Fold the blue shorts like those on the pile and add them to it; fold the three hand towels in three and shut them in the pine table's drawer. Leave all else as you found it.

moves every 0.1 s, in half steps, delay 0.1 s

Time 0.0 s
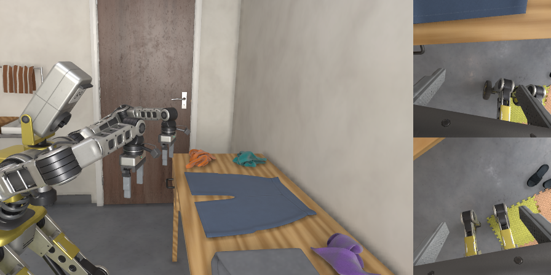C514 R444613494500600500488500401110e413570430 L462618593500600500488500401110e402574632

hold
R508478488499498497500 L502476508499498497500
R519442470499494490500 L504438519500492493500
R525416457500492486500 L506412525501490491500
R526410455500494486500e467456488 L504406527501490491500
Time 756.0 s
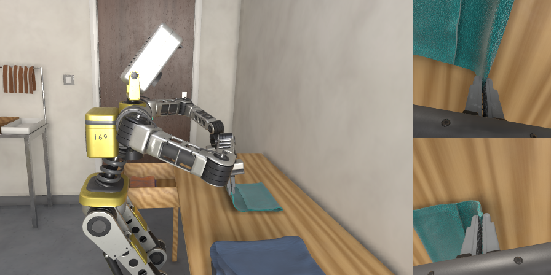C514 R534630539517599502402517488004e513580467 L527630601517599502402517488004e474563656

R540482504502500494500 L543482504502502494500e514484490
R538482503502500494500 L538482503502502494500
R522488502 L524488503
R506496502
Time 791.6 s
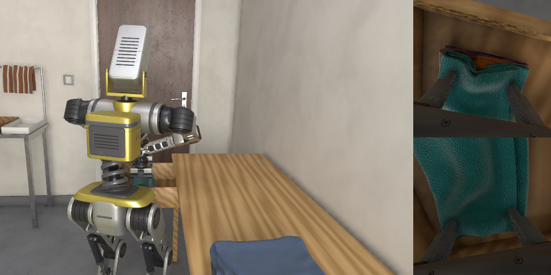C514 R423675630499600500599501515079e487591613 L415674680500600500599500515079e368591634

hold
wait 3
R500502500 L500502500
L500504500
L500506500
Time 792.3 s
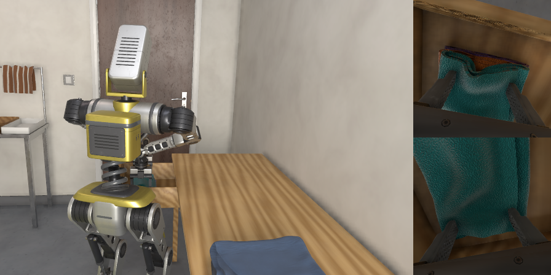C514 R423675630499600500599501515079e487591613 L415675681500600500599500515079e368591634

R500502500
R500504500 L500504500
L500506500
R500504500
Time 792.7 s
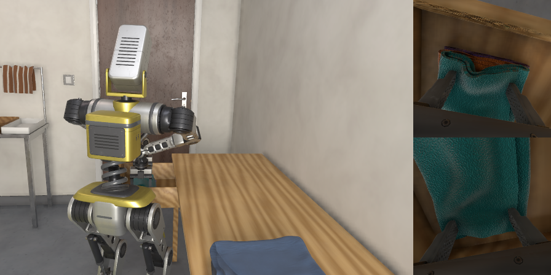C514 R423675630499600500599501515079e487591613 L415676681500600500599500515079e369592634

L500504500
L500504500
hold
R500502500 L500504500
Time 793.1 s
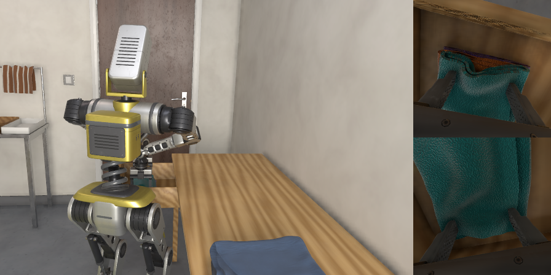C514 R423675630499600500599501515079e487591613 L415676681500600500599500515079e369592634

hold
hold
R500502500
hold
L500502500
R500502500
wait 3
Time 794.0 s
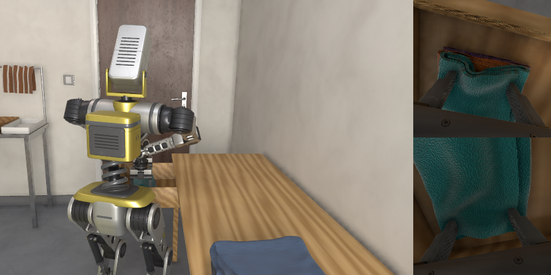C514 R423676630499600500599501515079e486591613 L415677681500600500599500515079e369592634

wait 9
R500502500 L500504500
hold
R500504500500500500505 L500504500500500500505
hold
R499502497500500500510 L499502502500500500508
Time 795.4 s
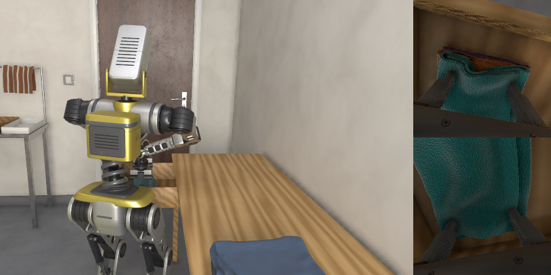C514 R423676630499600500599501515079e486591613 L415677681500600500599500515088e369592634

L499504502
R501502498500500500514 L500504504500500500505
R502504497
R500504496500500500504 L498502503500500500505
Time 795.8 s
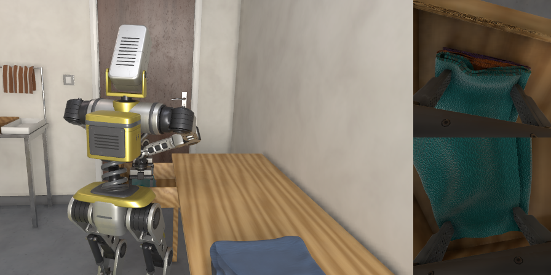C514 R423676630499600500599501515093e487591613 L415677681500600500599500515093e370592634

R500502496 L497502505
R500502496498500499505 L498504506500500500504
hold
R499504497500500500504 L498502503500500500505
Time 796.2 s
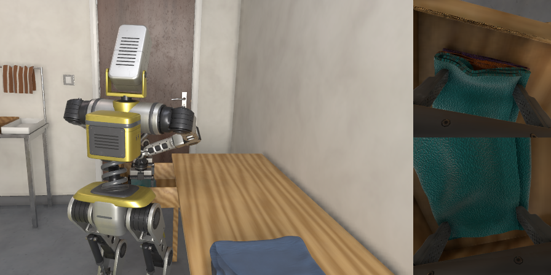C514 R423676629500600500599500515102e487591613 L415677682500600499599500515101e371593634

R500504496 L498502506
L498504506
R501504498
hold
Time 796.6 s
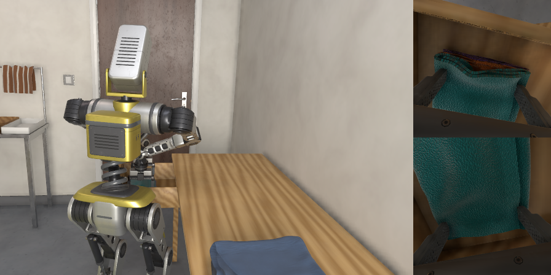C514 R423677629499600500599501515106e487592613 L415677682500600499599500515106e371593634

L498502503
hold
L498502503503498499500
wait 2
L498502503500500500500
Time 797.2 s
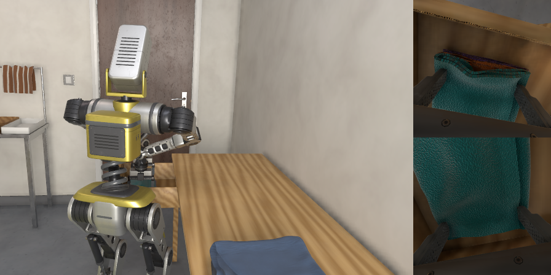C514 R423677629499600500599501515106e487592613 L415677682500600500599500516106e371593634

hold
hold
R501494498 L498494503
R501486498 L498484503
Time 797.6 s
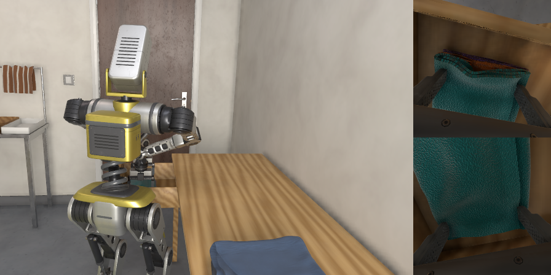C514 R423677629499600500599501515106e487591613 L415677682500600499599500515106e370592634

R501482498498500499500 L498480503
R500482500 L499480502
R499480502 L500478500
R500474500500500500494 L500472500500500500493
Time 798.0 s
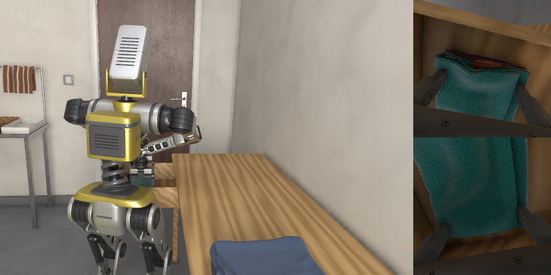C514 R423673628500600499599500515106e488589614 L415673682500600500599500515106e368590635

R499450497 L498448499502500501494
R497422493 L498422496
R496410491 L496410495
R496410488500500500490 L494410494498500499490e466450512
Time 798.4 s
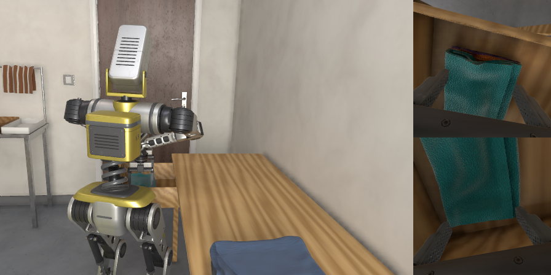C514 R423660627500600500599500515100e491581616 L414660682500600501599500515100e361584637

R495416482 L493416488e469456508
R494422475 L493422481e469462504
R493426470 L492426479
R493432470 L491432480
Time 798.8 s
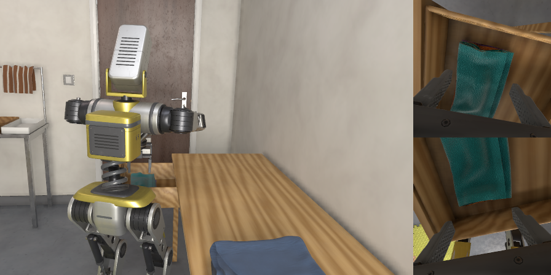C514 R422642623500600500599500515090e493572618 L413642679500600501599500515090e354575638

R496458481 L493458488499500502500
R497486493
R500500500 L502500501
hold
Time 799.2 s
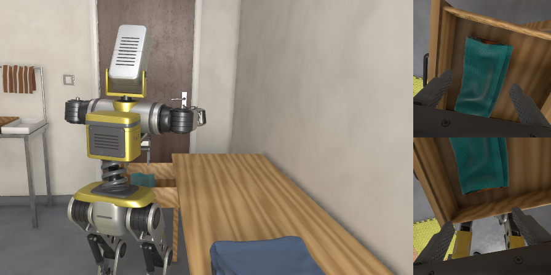C514 R421634619500600500599500515090e492570618 L412634677500600500599500515090e352572638

hold
hold
R521494504 L469502485504498486460
R543486506 L437502469507496471460
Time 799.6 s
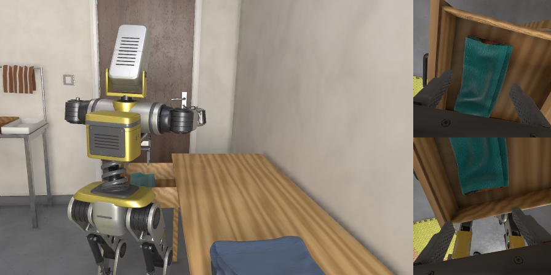C514 R423634620500600500599500515090e494569618 L410635676503600501599497516090e348573636

R552482507 L419500463507494467460
R554484508 L421498464507494467500
R554484508 L424500463507494467500
R553484506 L425502464507496467460
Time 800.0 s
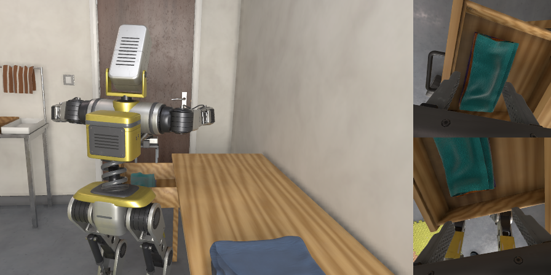C514 R434630622499600500599501515090e506566615 L393634668528596508594471519050e320574620

R555486507 L435514461507496467460
R557488510 L443528459507494467460
R557488510 L449536458507494467487
R557488508 L449536458507494467500
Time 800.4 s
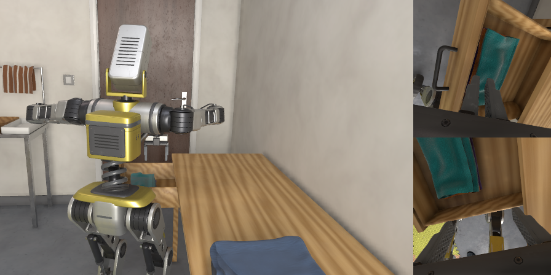C514 R446627624499600500599501515090e517564610 L380639659550585515583447520005e305572600

R557488508 L450534456507496467500
R558488509 L455536459507496467495
R566490511 L479556473508494469500
R575490512 L509576487507494474500
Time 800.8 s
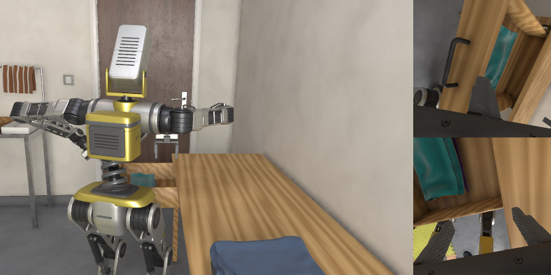C514 R461625626499600500599501515090e528562602 L372651650570568523565426520000e300570590

R580488513 L525586490506496475500
R573488511 L524582489505496477500
R545494507 L514552492504498486500
R517498504
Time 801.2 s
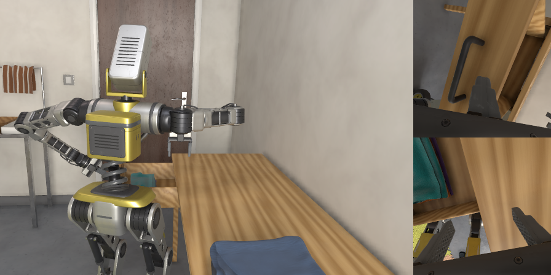C514 R474623628499600500599501515090e537561593 L376665649578558526554418519000e304583592

hold
L500498500500500500500
hold
L503500499
L512500500
